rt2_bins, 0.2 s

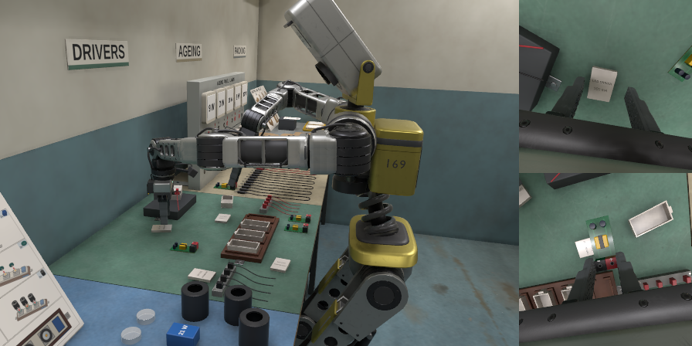R 399 -141 125, 28 -1 -96, 0 -100 1, 30. L 562 26 49, -1 0 -100, -32 95 0, 58. Base. Camera 61 1097 545, 19 -94 -29, -98 -21 4

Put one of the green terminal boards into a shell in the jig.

0 103 149 125 128 128 128 199 136 130 125 128 128 129 121 128 128 128
